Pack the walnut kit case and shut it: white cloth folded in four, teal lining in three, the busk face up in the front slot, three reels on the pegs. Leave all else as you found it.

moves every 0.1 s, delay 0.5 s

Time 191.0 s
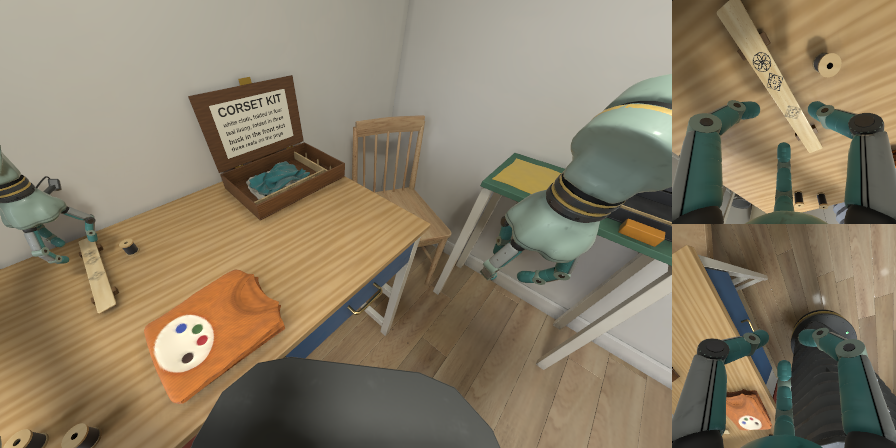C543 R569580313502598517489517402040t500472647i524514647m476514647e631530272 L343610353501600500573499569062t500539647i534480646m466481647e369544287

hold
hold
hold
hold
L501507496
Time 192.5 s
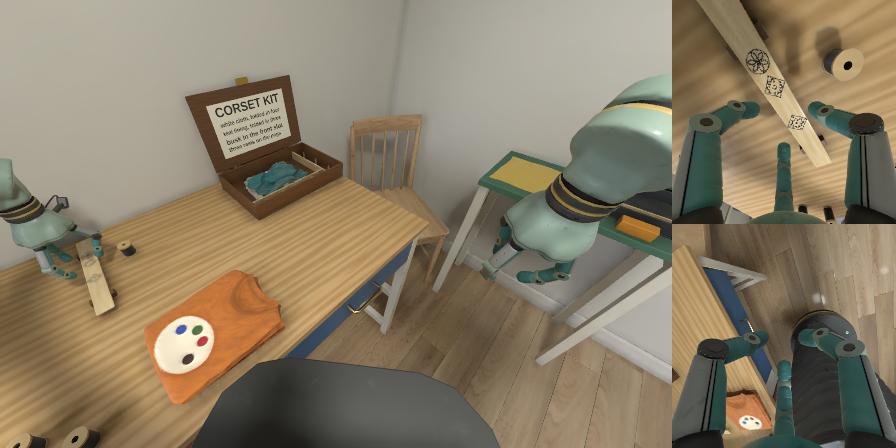C543 R568580313502598517489517402040t500472647i524514647m476514647e630529272 L341623349500600500572500569062t500539647i534480646m466481647e367550284

hold
hold
hold
Lt500492500i493504500m507504500
L501498499t500488500i490506500m510506500
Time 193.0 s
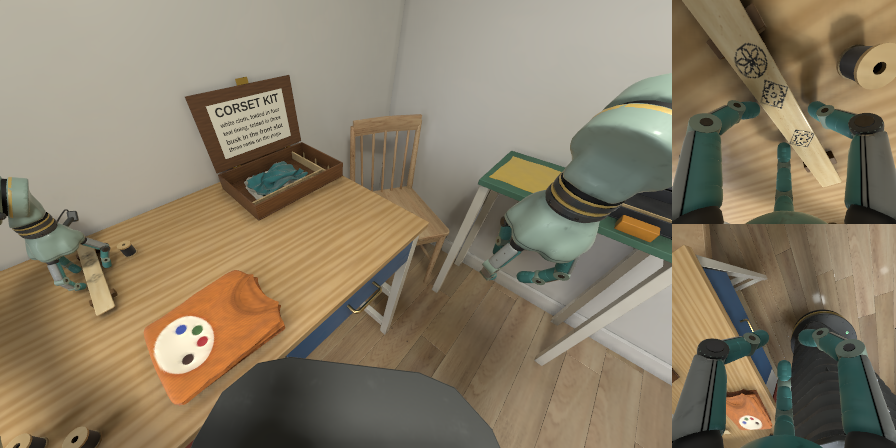C543 R568580313502599517489517402040t500472647i524514647m476514647e630530272 L341631348500600500572500569062t500539647i534480646m466481647e367553285

Lt500488500i490506500m510506500
Lt500491500i490506500m511506500
Lt500501499i490507500m498500500
Lt500495498i498503499m503503498
Lt500489496i495506496m507507496
Lt500482494i492508494m515511493
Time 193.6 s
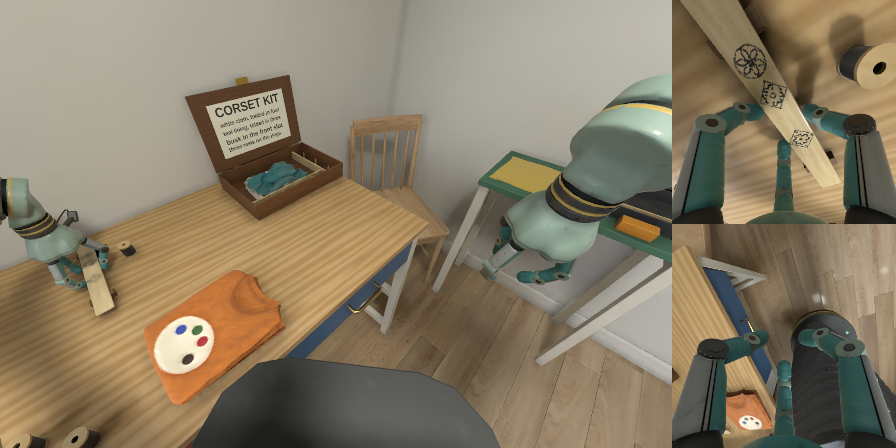C543 R568580313502599517489517402040t500472647i524514647m476514647e630529272 L341631348500600500572500569047t500532647i527484647m473484647e367553285

Lt500482494i488511493m515512493
Lt500482494m510512495
Lt500483494i494511496m503511497
Li499511498m499511498
Li495509497m506509496
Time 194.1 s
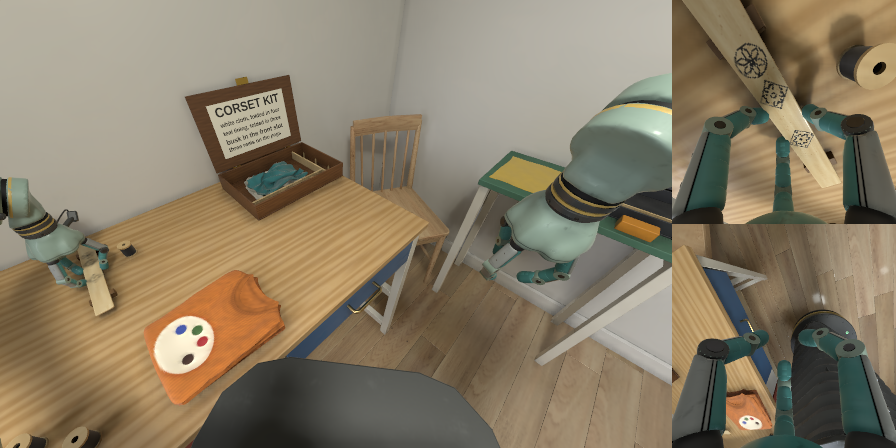C543 R568580313502599517489517402040t500472647i524514647m476514647e630529272 L341631348500600500572500569039t500531647i521485646m479485645e367553285

hold
L501493499
L501482499
L502468499
L503456499500499500500
L505453500500496500500m502509498
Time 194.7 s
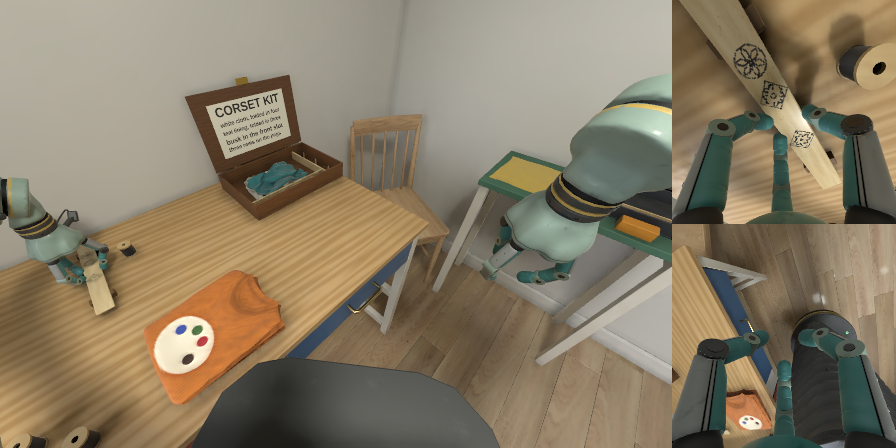C543 R568580313502599517489517402040t500472647i524514647m476514647e630529272 L341631348500600500572500569030t500531647i513486643m488486643e367553285

L510460503500489500500
L514471505500483500500
L517482507500479500500
L518489507500477500500
L518494508500477500500
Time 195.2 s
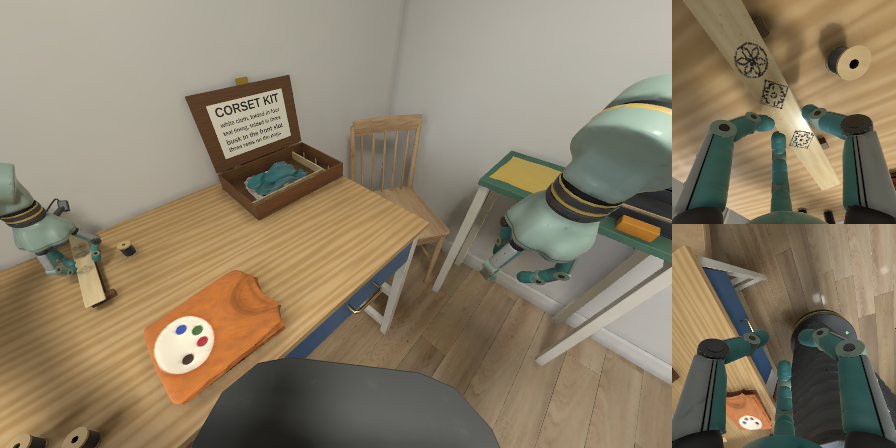C543 R568580313502599517489517402040t500472647i524514647m476514647e630530272 L342618349500600500571500570029t500531647i512486643m489486642e366548283

L518496507500477500500
L518497507500477500500
L518497507500477500500
L518497507500477500500i498509497m502511497
L518497508500478500500
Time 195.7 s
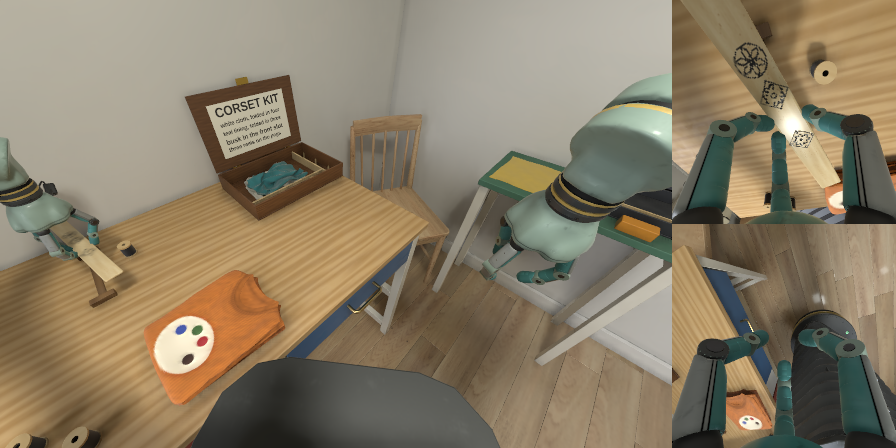C543 R568580313502599517489517402040t500472647i524514647m476514647e630530272 L348611352500600500548500588029t500531647i512486643m489486643e366545283

L518496508500478500500
L518497508500477500500
L518497507500477500500
L518497507500477500500e507496510
L518496507501477500500
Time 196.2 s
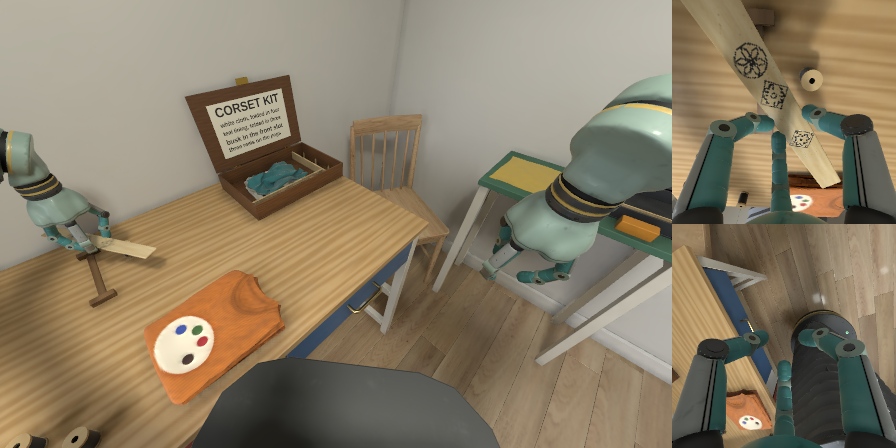C543 R568580313502599517489517402040t500472647i524514647m476514647e630529272 L355610355500600500516500599029t500531647i512486643m489486643e368545286

L518496507501477500500
L518497507500477500500
L518497507500478500500
L518497508500478500500
L518497507500478500500i499510498
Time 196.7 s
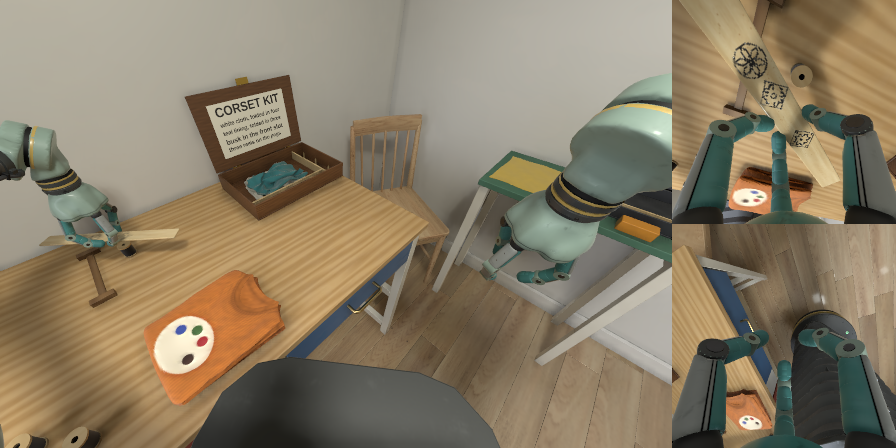C543 R568580313502599517489517402040t500472647i524514647m476514647e630529272 L363610359500600500482500598029t500531647i512486642m489486643e370544289

L518497507500477500500
L518497507500477500500
L518497508500477500500
L518497508500477500500
L517497507500477500500
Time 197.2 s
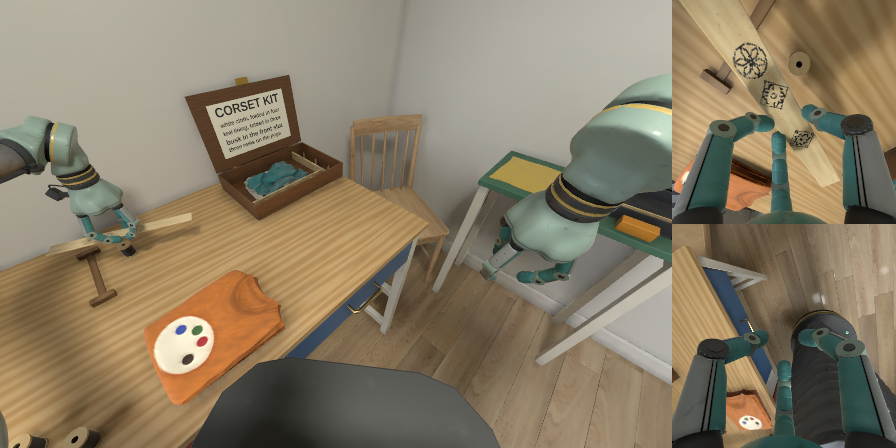C543 R568580313502599517489517402040t500472647i524514647m476514647e630529272 L370609363500600500450500587029t500531647i512486643m489486643e372543292

L517496507500478500500
L515496506500480500500
L514497505501483500500
L511498504500487500500
L508498502500491500500m502512497
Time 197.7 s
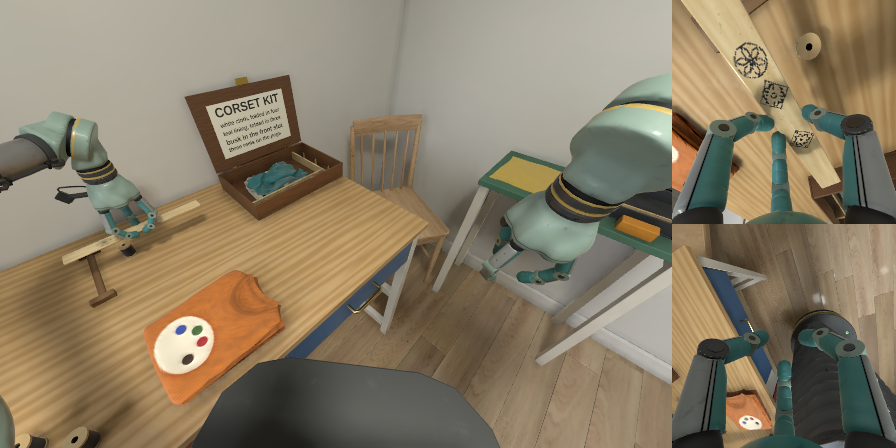C543 R568580313502599517489517402040t500472647i524514647m476514647e630529272 L377609366500600500424500565029t500531647i513486643m489486643e375543296

L504498501500495500500
L502498499
hold
hold
hold
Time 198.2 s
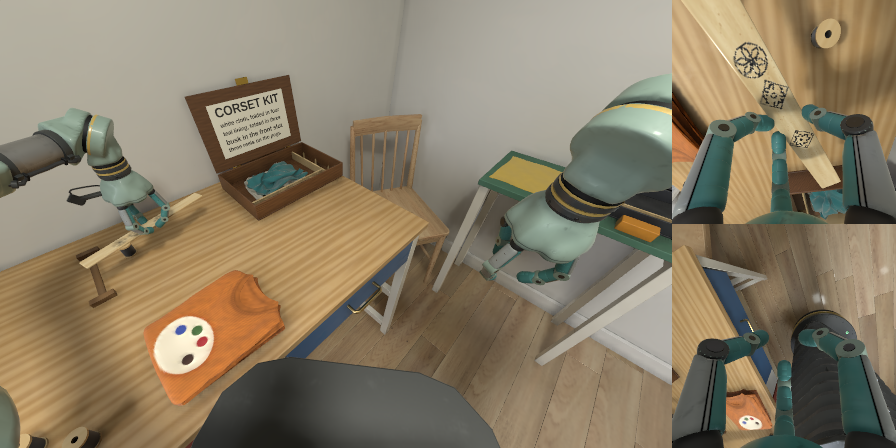C543 R568580313502599517489517402040t500472647i524514647m476514647e630529272 L383608369500600499411500545029t500531647i513486643m489486643e377544299

hold
hold
hold
L500498498
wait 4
B507497492
B518490477
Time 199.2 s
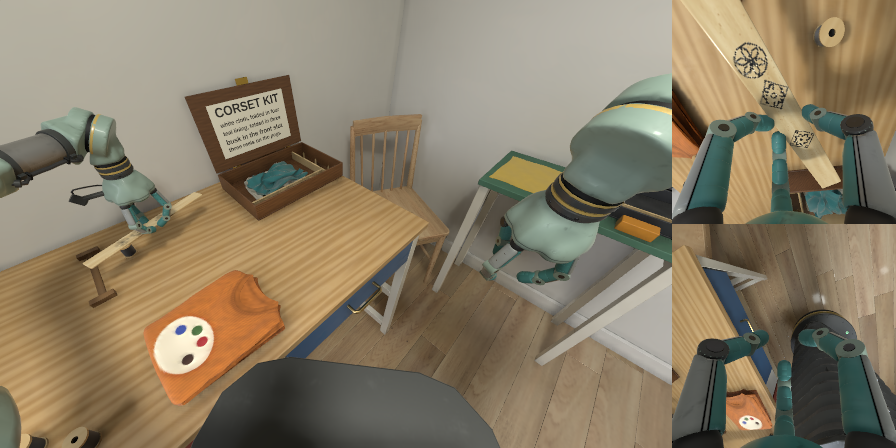C543 R568580313502599517489517402040t500472647i524514647m476514647e630529272 L383608369500600500410500543029t500531647i513486643m489486643e377544299

B530483461
B538479453
B539479452
Li500511498m501513497 B533482459
B520488474
B510494487
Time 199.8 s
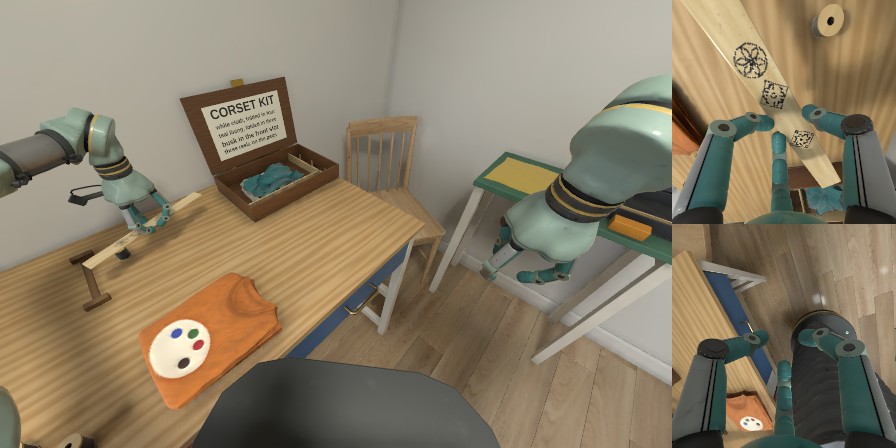C542 R569579314503598518489518402040t500472647i524514647m476514647e634530274 L384608370501600500410500543029t500531647i513486643m489486643e382544305

B512496485
B523493471
B535488458
B540485452
B539485455
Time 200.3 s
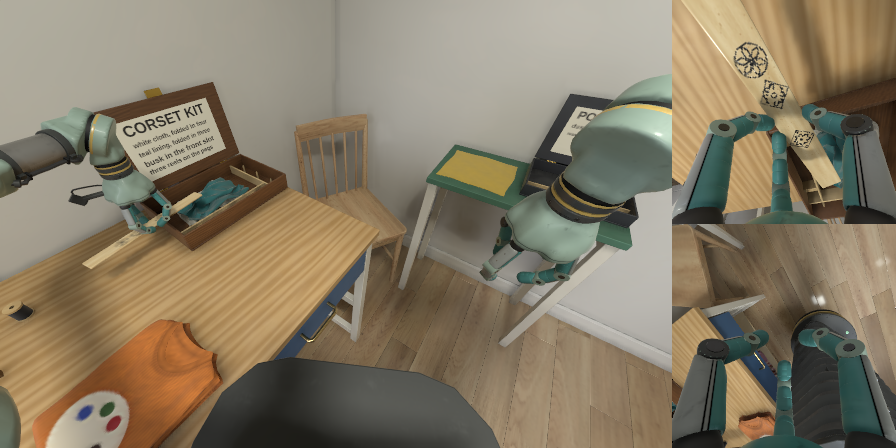C543 R568580311502599517489517402040t500472647i524514647m476514647e628529269 L382608367499600499410500543029t500532647i513487643m488487643e375543295

B530489465
B516494481
hold
hold
hold
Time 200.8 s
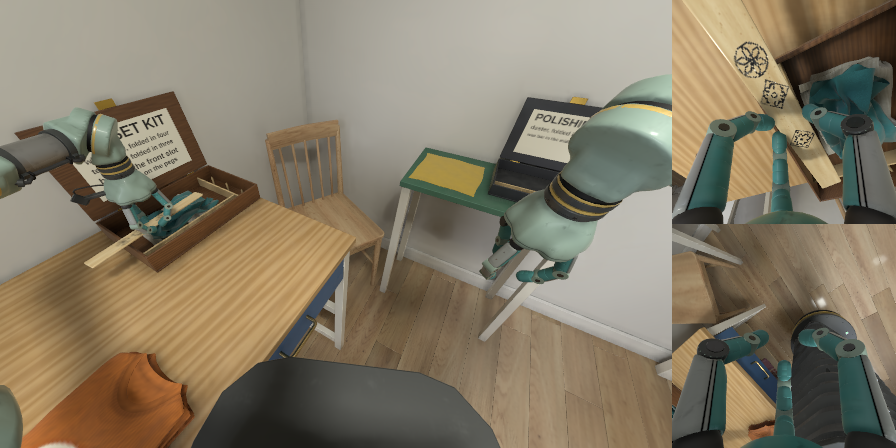C543 R569580313502599516489517402040t500472647i524514647m476514647e632530271 L384609369500600499410500543029t500532647i513487643m488487643e380544302

hold
hold
L503499502
hold
hold
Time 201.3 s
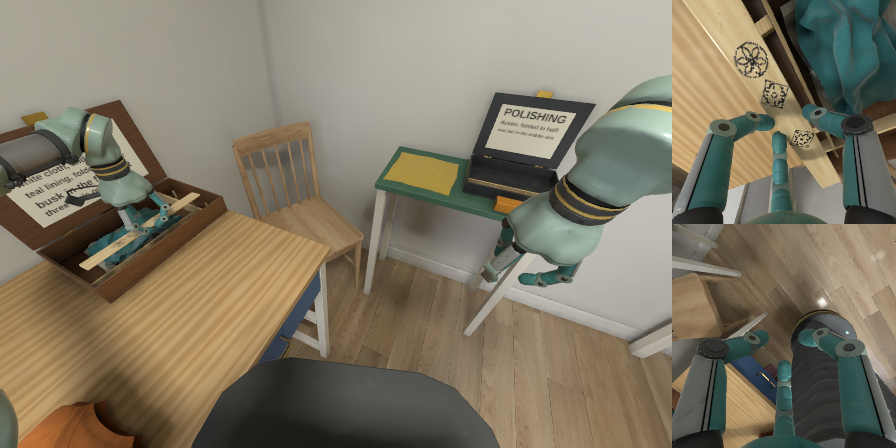C542 R569579312503598518489518402040t500472647i524514647m476514647e631529273 L383607369500600500410500543029t500532647i513487643m488487643e377544299

hold
hold
hold
hold
L493505501
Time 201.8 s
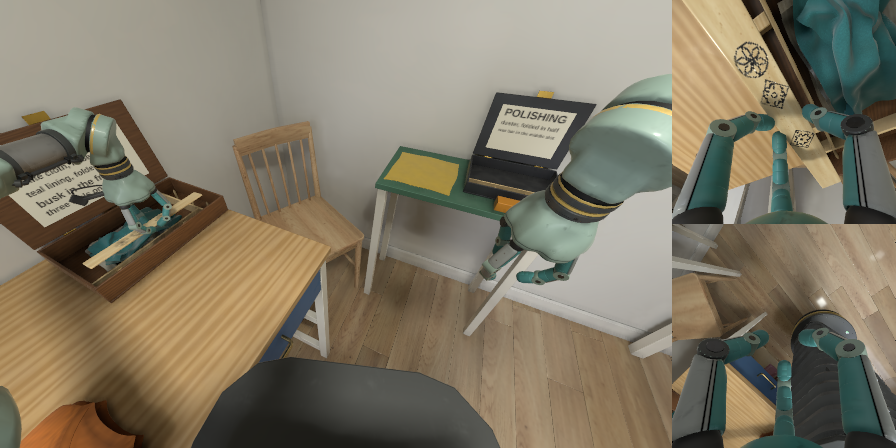C543 R568580312502599517489517402040t500472647i524514647m476514647e630529272 L383608369500600500410500543029t500532647i513487643m488487643e377543298

L485513502500501500500
L481522503
L484527503
L491526502501501500500
L497522501
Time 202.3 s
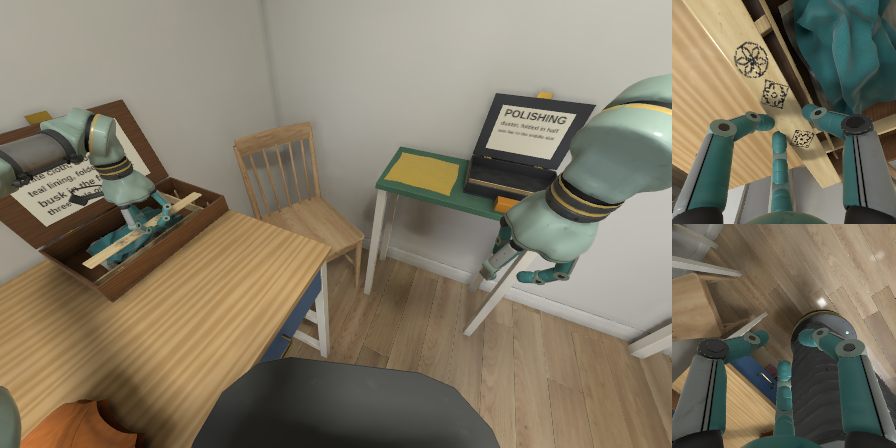C543 R568580313502599517489517402040t500472647i524514647m476514647e630529272 L383608369500600500410500543029t500532647i513487643m488487643e377544299

L500517499
L501514498
L501509498
hold
Li500509499
